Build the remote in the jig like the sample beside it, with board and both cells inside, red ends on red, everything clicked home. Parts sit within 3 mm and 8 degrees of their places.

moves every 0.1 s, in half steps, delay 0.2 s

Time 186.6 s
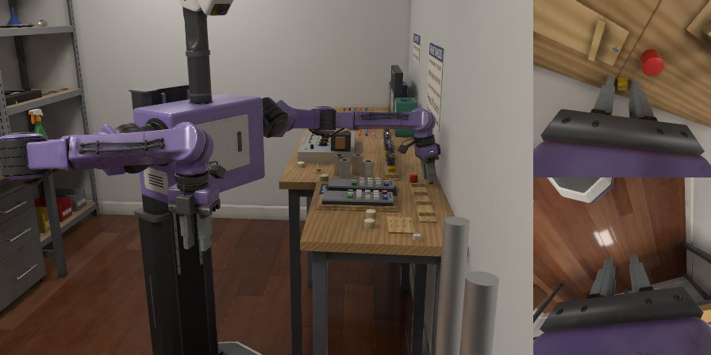C517 R459617509500600500594500466028e375566510 L637647710520598502489500599015e543591716

L500496500
L498480498
L495462493500504500500
L481448477500524500500
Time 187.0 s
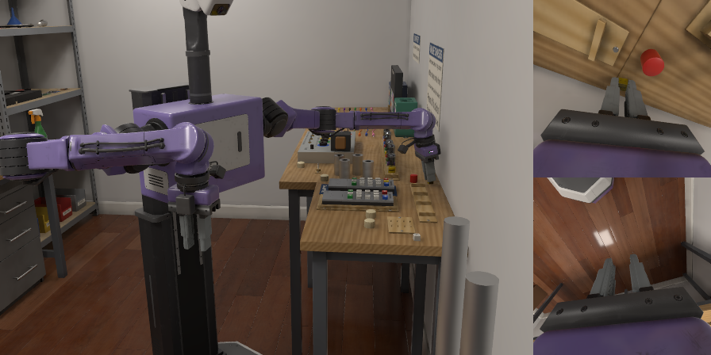C517 R459617509500600500594500466028e375566510 L637647710520598503488500599015e543591716

L464444460500552500500
L448452441500586500500
L435462427500612500500e466544513
L430474422500628500500e471544508
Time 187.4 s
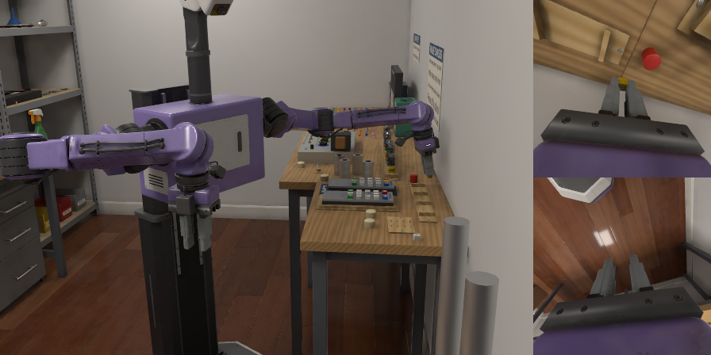C517 R459617509500600500594500466028e375566510 L634639706520598499504500600015e541593717

L430484422500636500500e478536504
L433490425500640500500e486526501
L435492429500640502500e493516497
L436492433498642502500e501508496
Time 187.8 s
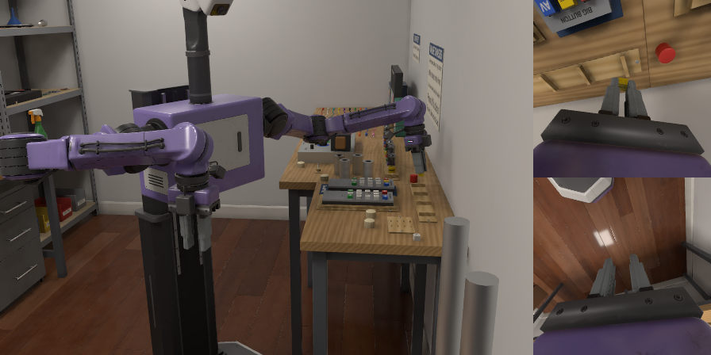C517 R459617509500600500594500466028e375566510 L624635694516598488565499576015e536599719

L436492435498642502500e507502495
L437492437498642500500e508486500
L437492439500640500500
L438492441500640500500
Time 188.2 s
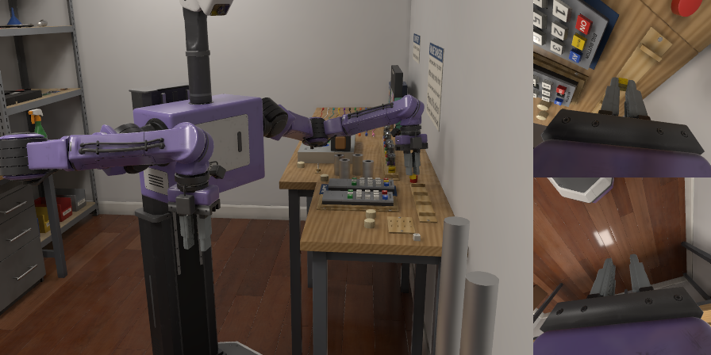C517 R459617509500600500594500466028e375566510 L614634683502598480599500511015e535602719

L438492441500638502500
L435492439500638502500
L435492437500638500500
L428494433500638500500
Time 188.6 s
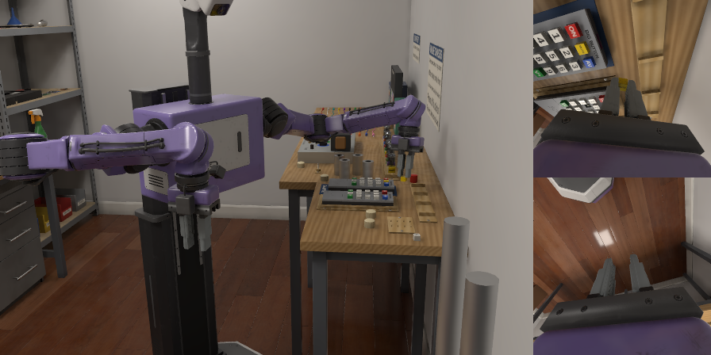C517 R459617509500600500594500466028e375566510 L605633675490598483585500447015e537598719

L427496429498636500500
L429508430498618502500
L437522439498594502500e517474493
L455534458500558502500
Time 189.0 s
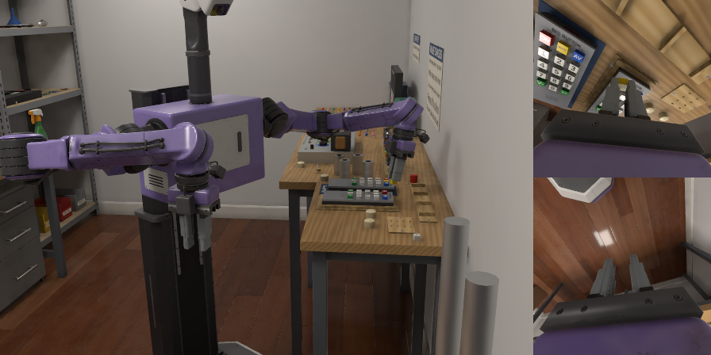C517 R459617509500600500594500466028e375566510 L593632663481598497517500401015e540595718

L475538474500530500500
L490528490
hold
hold
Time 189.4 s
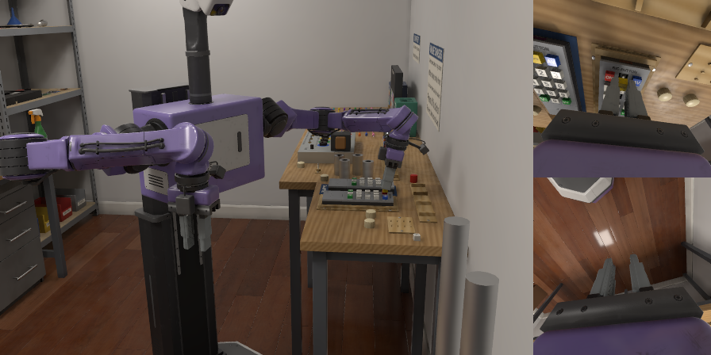C517 R459617509500600500594500466028e375566510 L587636656480598504484500401015e542592717

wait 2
L500502500
L500504500
L500508500
L500510500
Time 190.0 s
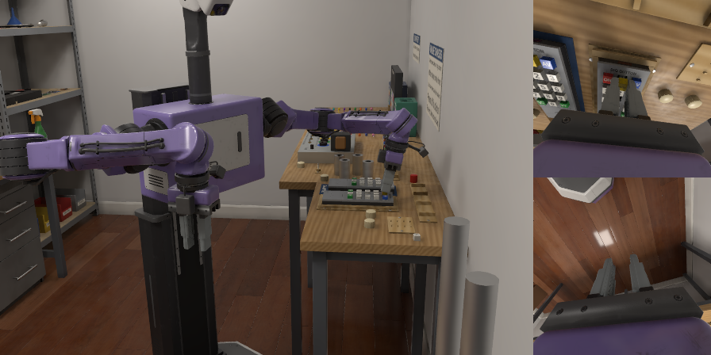C517 R459617509500600500594500466028e375566510 L586638656481598503483500401015e542592717

L500510500
L500508500
hold
hold
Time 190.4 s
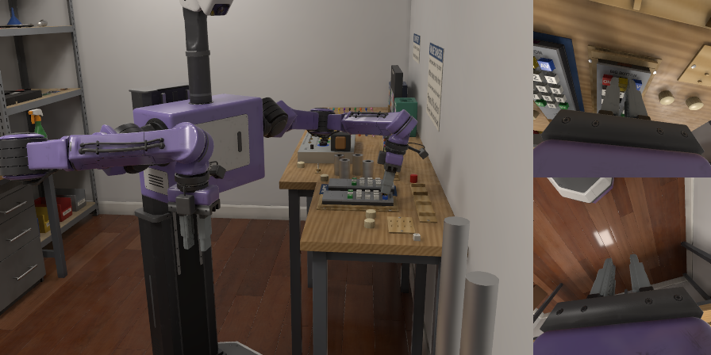C517 R459617509500600500594500466028e375566510 L586639656481598503483500401015e542592717

hold
L500498502
L502494502
hold
L500498500
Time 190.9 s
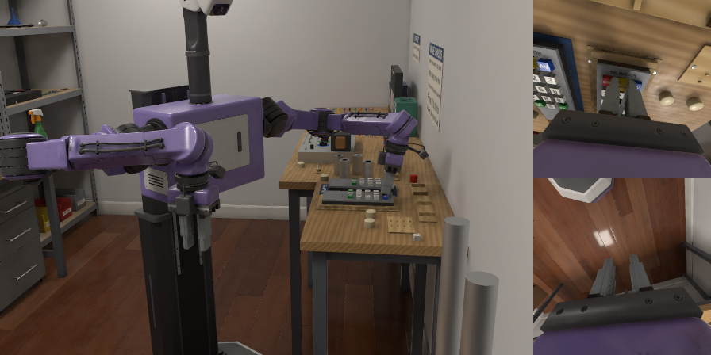C517 R459617509500600500594500466028e375566510 L587639656481598503483500401015e542593717

L500504500
L500508500
L500506500
hold
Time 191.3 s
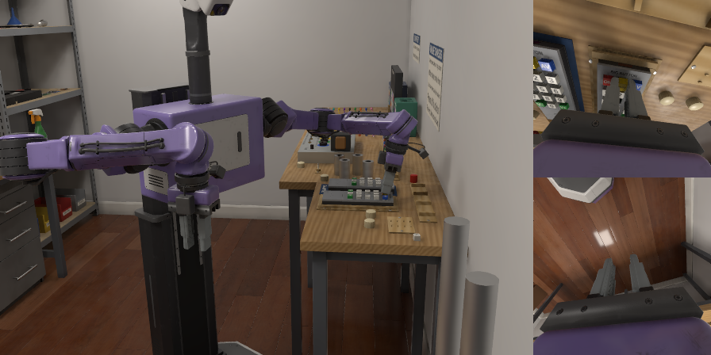C517 R459617509500600500594500466028e375566510 L587639656481598503483500401015e542592717

hold
hold
L500500500500500500510
L500500500500500500505
hold
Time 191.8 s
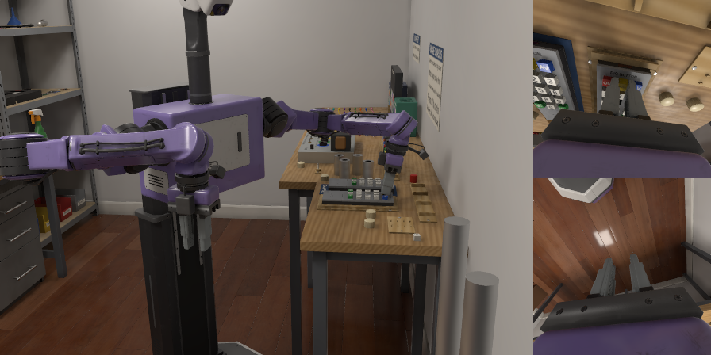C517 R459617509500600500594500466028e375566510 L587640656481598503484500401015e542593717

hold
L500498500499500494500
L498492500497500484500
L498490500495500474500
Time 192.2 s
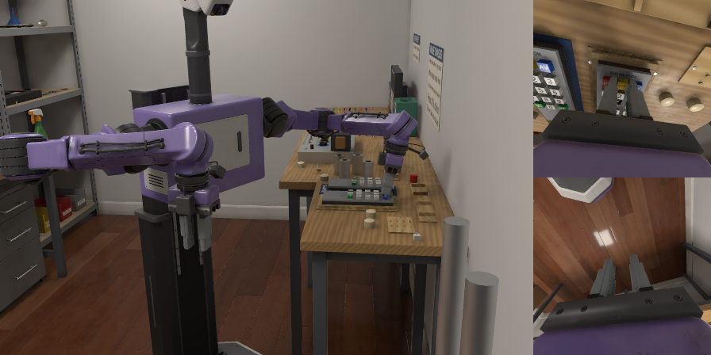C517 R459617509500600500594500466028e375566510 L587640656481598503484500401020e542593717

L498492500494500469500
L498494500494500471488
L500498500
hold
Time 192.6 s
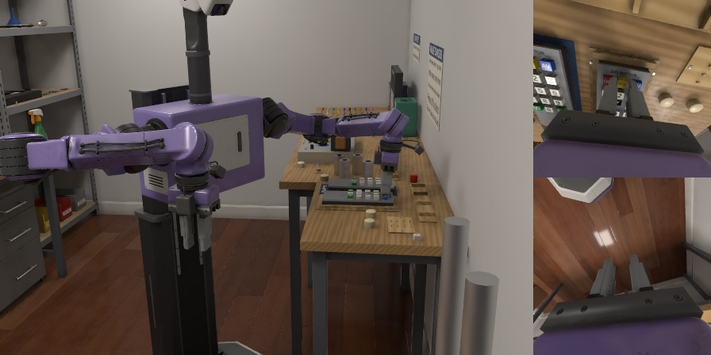C517 R459617509500600500594500466028e375566510 L586639656494600501483500401019e537598719

hold
L500506500
L500516500
L498528500e493520495
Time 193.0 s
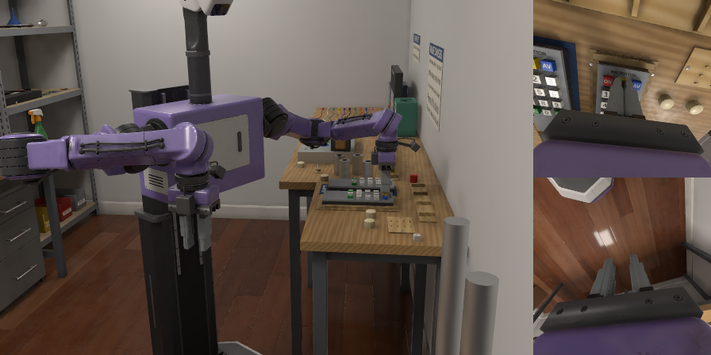C517 R459617509500600500594500466028e375566510 L587638656500600500483500401005e534602719

L500534500
L500534500
hold
L500522502
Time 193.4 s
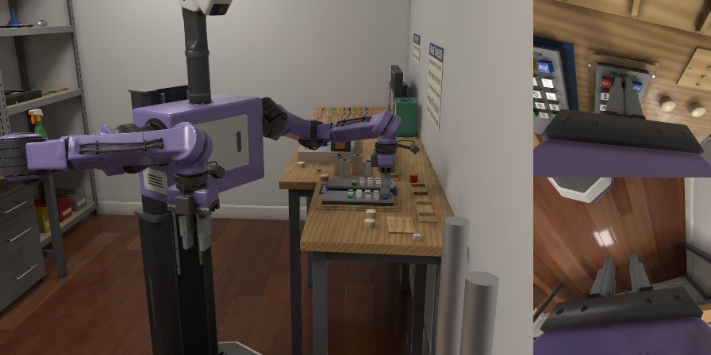C517 R459617509500600500594500466028e375566510 L586640656501600500483500401005e534604719

L500502502
L500484500
L501468496
L502456477500492500500
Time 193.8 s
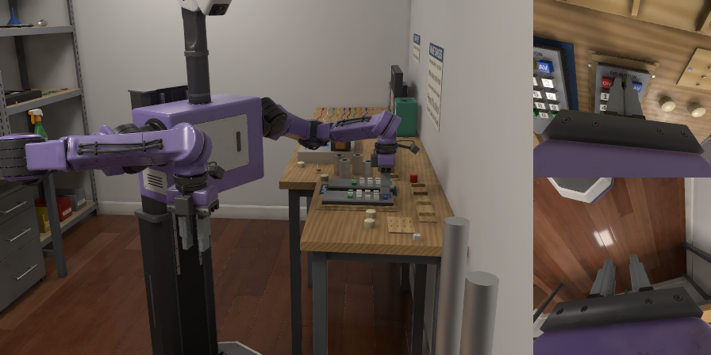C517 R459618509500600500594500466028e375566510 L586640656500600500483500401005e534604719

L503456451500478500500
L508468415500454500500
L514486381500428500500
L515500358500402500523
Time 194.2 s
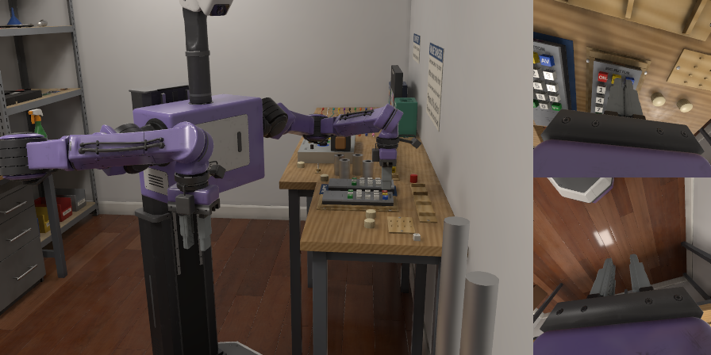C517 R459617509500600500594500466028e375566510 L587634652500600500489500401005e537598719

L515508348500384498500
L515510346500374498500
L515514346498370498500
L516514342498368498500
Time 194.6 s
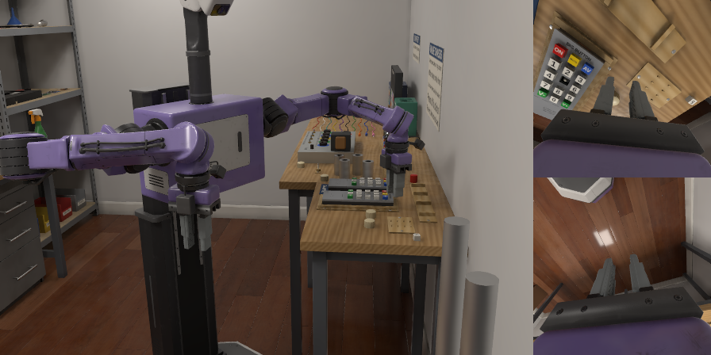C517 R459617509500600500594500466028e375566510 L589634631499600501539501408028e552574709

L517516338498370498500
L515518338498380498500e524448318
L512524343498396498500
L507530368496422499500
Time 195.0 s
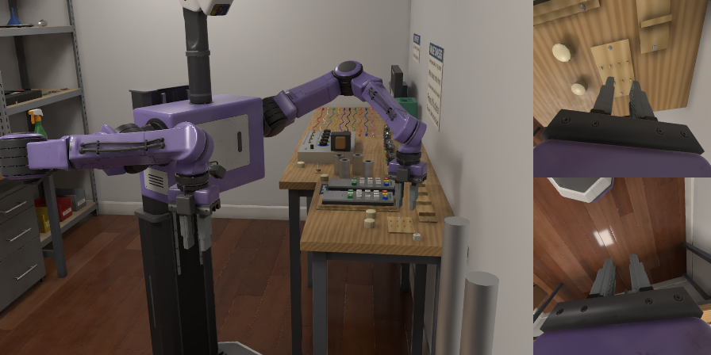C517 R459617509500600500594500466028e375566510 L592636608500600501589501455028e561552682

L504538407496450499500
L504536446
hold
L502512489498496500500
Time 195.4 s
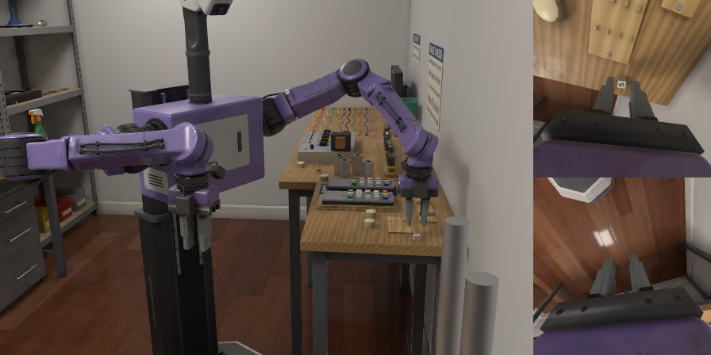C517 R459617509500600500594500466028e375566510 L594641588500600501600500495028e563549658

hold
L500502498
hold
hold
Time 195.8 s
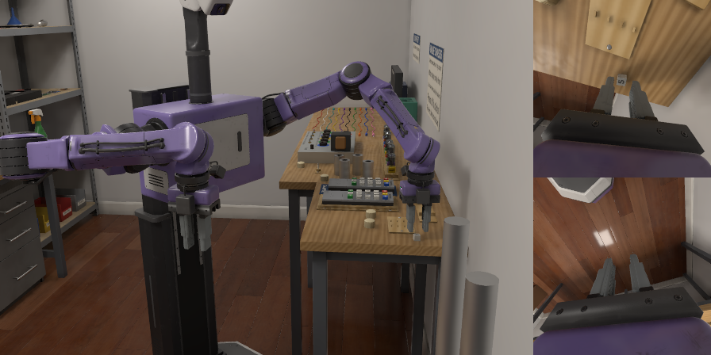C517 R459617509500600500594500466028e375566510 L594643586500600500600500498028e563551655

L498510502
L498518502500502500500
L498522502
L498520502
hold
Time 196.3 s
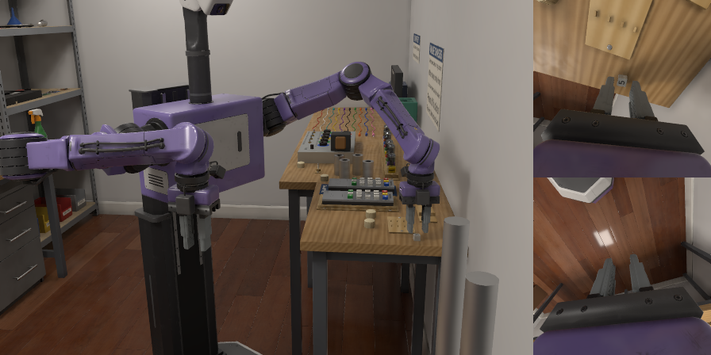C517 R459617509500600500594500466028e375566510 L594644586500600500600500498028e563551654

L500506500500500500472
hold
L500500500
hold
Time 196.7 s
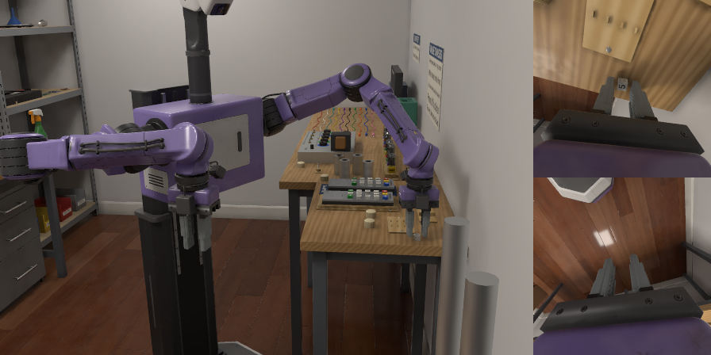C517 R459617509500600500594500466028e375566510 L594647586500600500600500497020e564552654

L500496500
L498482502
L498464509500504500500
L493448526500522500500
L487442549500546500500e497484570
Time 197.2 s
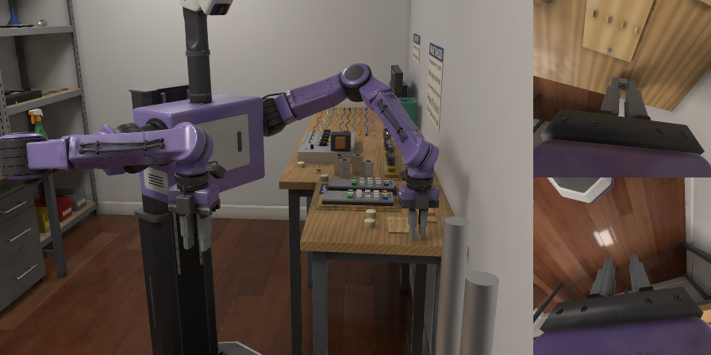C517 R459617509500600500594500466028e375566510 L594646586500600500600500497014e563552654

L478450578502580500500e498496604
L474462595500606500500e498514625
L471476601500624500500e495528629
L472484599500630500500e490540626
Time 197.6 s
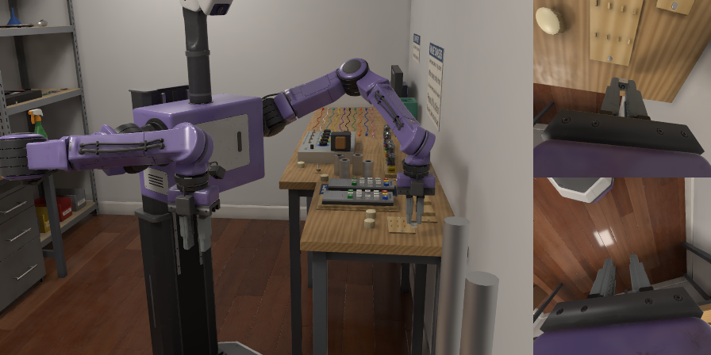C517 R459617509500600500594500466028e375566510 L592638592500600500598500478014e563549663

L474490595502634500500e486550617
L475492590502634500500e481556610
L474494587502636500500e476564605
L476494586502636500500e470572599
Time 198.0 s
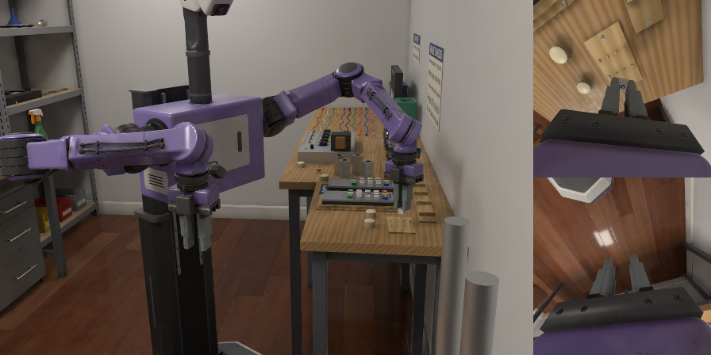C517 R459617509500600500594500466028e375566510 L588635608500600499562499422014e561554684

L476494584502636500500
L476494584502636500500
L476494584502636500500
L476494586502636500500
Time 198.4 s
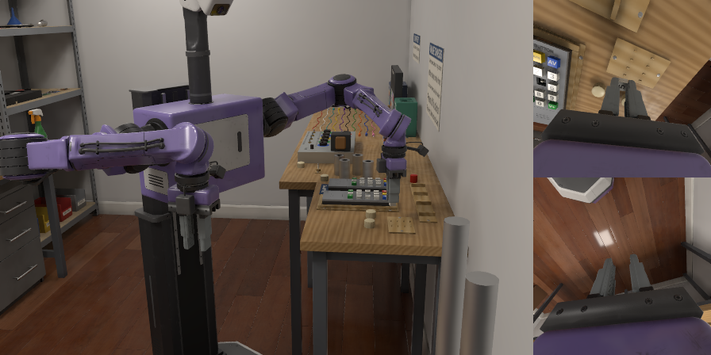C517 R459617509500600500594500466028e375566510 L584633621500600499494499400014e557565700

L475494590502634500500
L474494595502634500500
L471494603502634500500
L470498610502632502500
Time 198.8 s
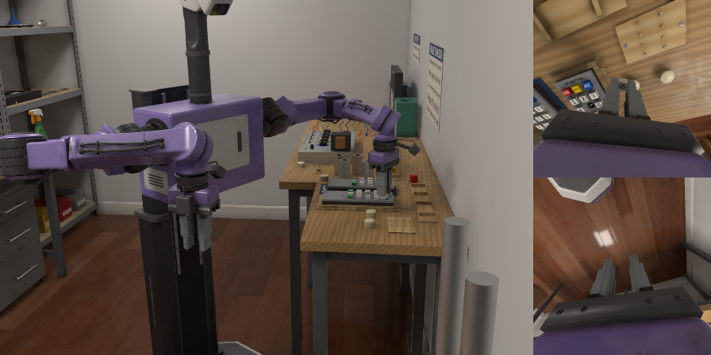C517 R459617509500600500594500466028e375566510 L580632634500600499429500429014e549580713

L472510605502614502500
L476524594502590502500
L482536567502556500500
L490538541502530500500
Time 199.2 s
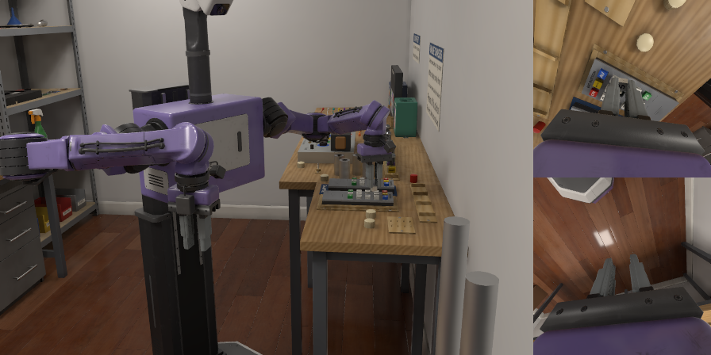C517 R459617509500600500594500466028e375566510 L575632650500600499400500492014e534599720

L495530517
hold
hold
hold
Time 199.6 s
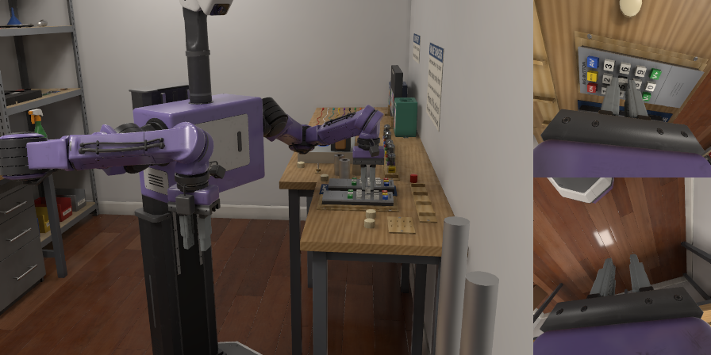C517 R459617509500600500594500466028e375566510 L573637659500600499401500516014e524609722

hold
hold
L500504502
L498508502
L498512500
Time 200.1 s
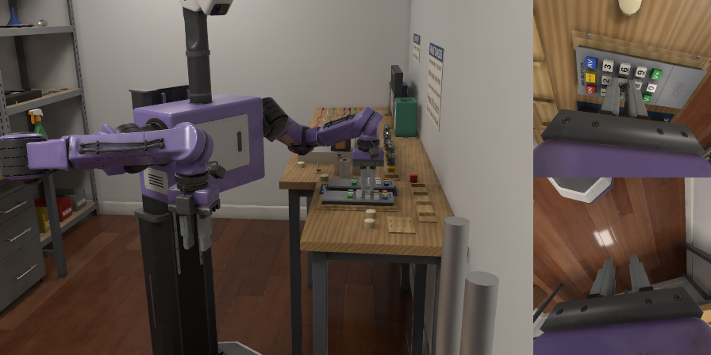C517 R459617509500600500594500466028e375566510 L573638659500600500401500517014e524609722

L500510500
L500508500
hold
hold
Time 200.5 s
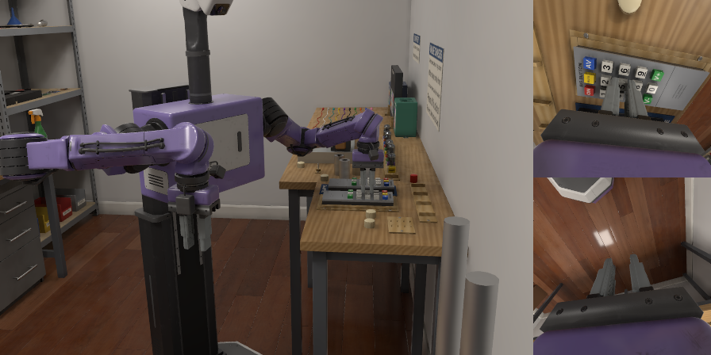C517 R459617509500600500594500466028e375566510 L573639659500600500401500517014e523610721

hold
R500500500500500500540 L500502500500500500510
R500500500500500500540 L500500500500500500505
R500500500500500500540
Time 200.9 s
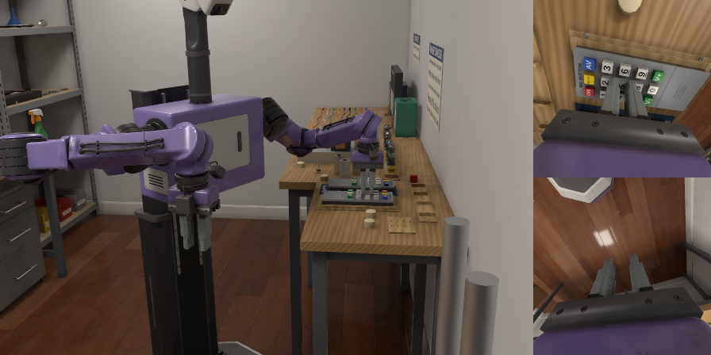C517 R459617509500600500594500466028e375566510 L573640659500600499401500517014e523611721

R500500500500500500527
hold
hold
L500496500
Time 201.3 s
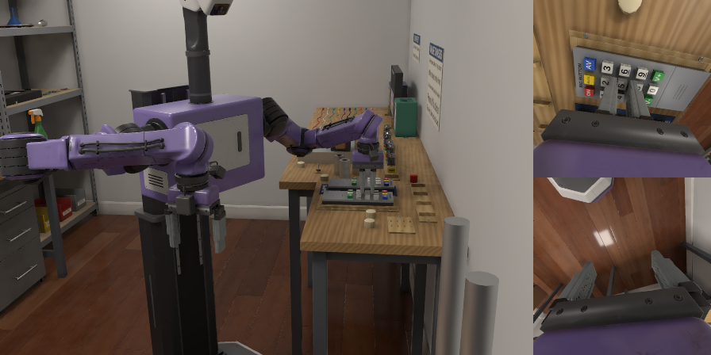C517 R459617509500600500594500466093e375566510 L573640659500600499401500517019e523611721

L500492500
L500490500
hold
hold
hold
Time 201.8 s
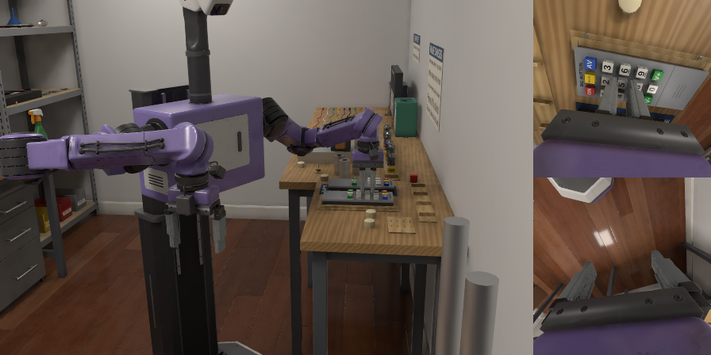C517 R459617509500600500594500466093e375566510 L573639659500600500401500517019e523610721

hold
L500500500500500500488
hold
hold
hold
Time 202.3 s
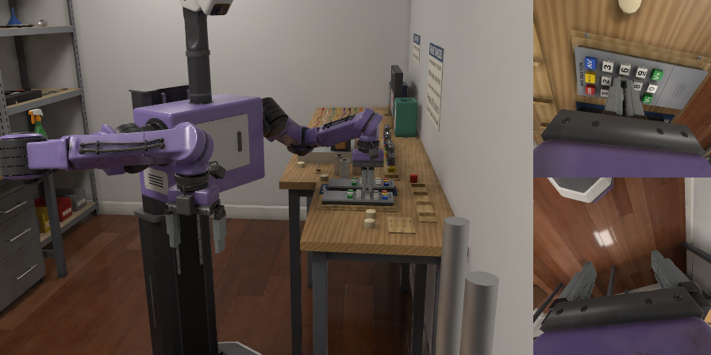C517 R459617509500600500594500466093e375566510 L573638659500600500401500517005e523610722

L500504500
L500514500
L500526500
L500532500
L500530500
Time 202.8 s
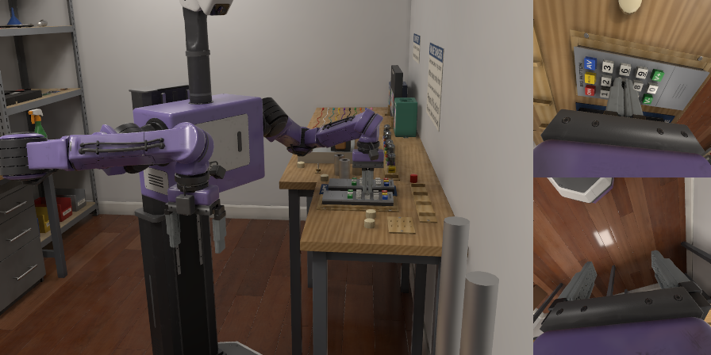C517 R459617509500600500594500466093e375566510 L573640659500600500401500517005e523610721

L500530500
L500520500
L500502500501500504500
L500482502e511484506
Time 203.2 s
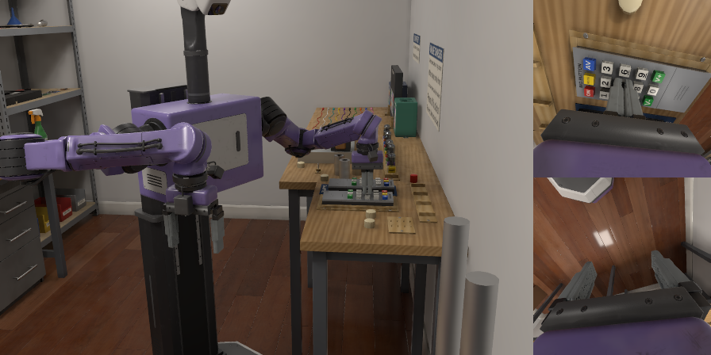C517 R458617509500600500594500466093e375566510 L573640659502600500401502517005e522612721

L500460502e516472509
L498428511e517456513
L497396525e516436521
L495378540
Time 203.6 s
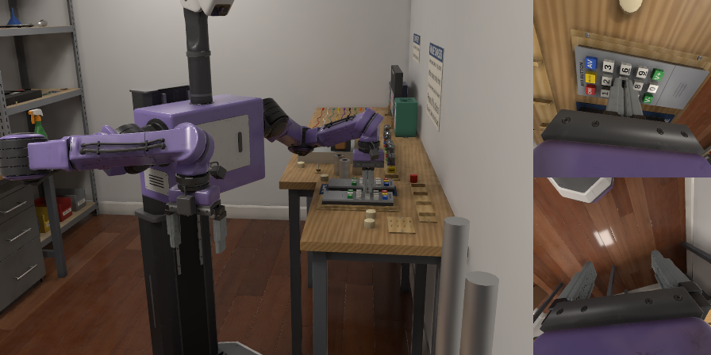C517 R459617509500600500594500466093e375566510 L573637659500600500401500517005e524610722

L496368552
L496376554500500500540
L497396545500500500540
L498426531502502500540
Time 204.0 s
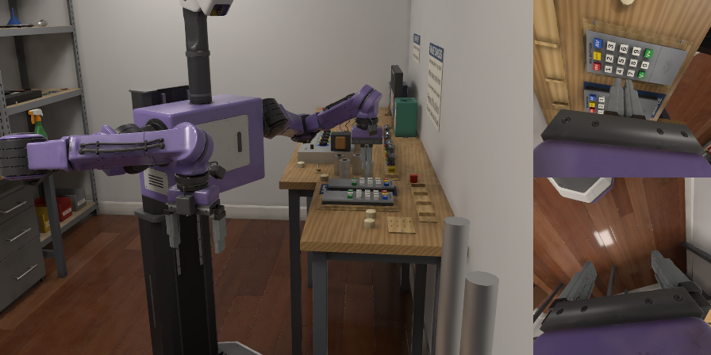C517 R459617509500600500594500466093e375566510 L573619665500600500401500516010e525599725

L499458516502500502540
L499482506502500502528
L500496502500500502500
hold
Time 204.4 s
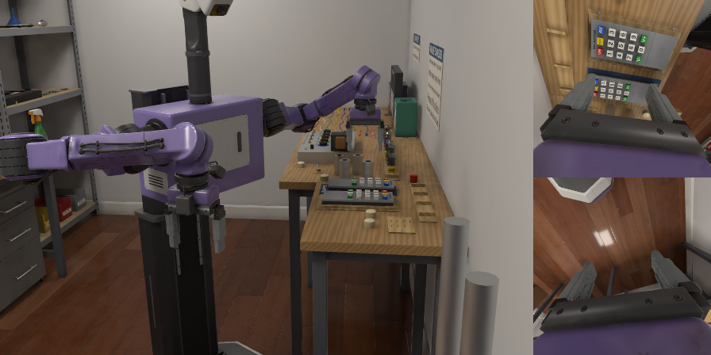C517 R459617509500600500594500466093e375566510 L572607670500600500401500517094e525591728

hold
hold
hold
hold
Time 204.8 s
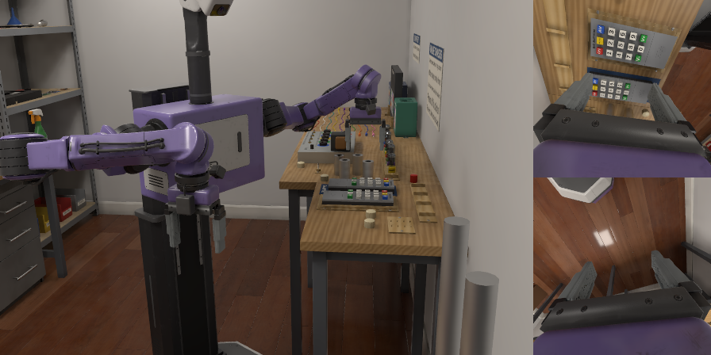C517 R459617509500600500594500466093e375566510 L572607670500600500401500517094e525590728

hold
hold
hold
hold
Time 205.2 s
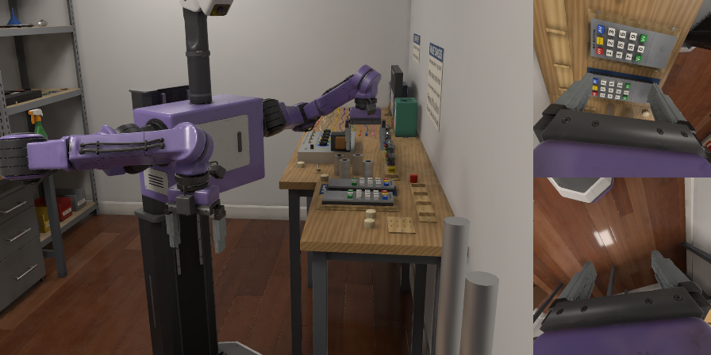C517 R459617509500600500594500466093e375566510 L572607670500600500401500517094e525590728

hold
hold
hold
hold
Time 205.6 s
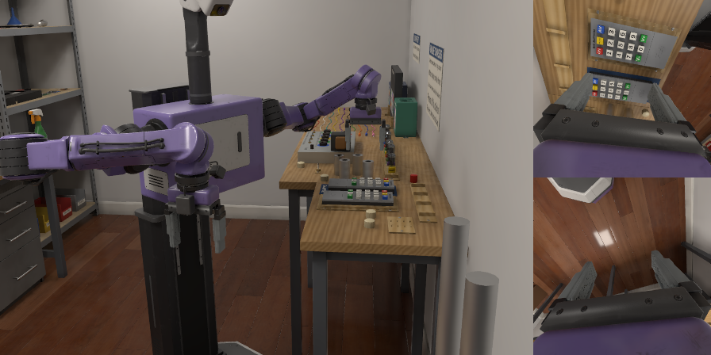C517 R459617509500600500594500466093e375566510 L572607670500600500401500517094e525590728

done
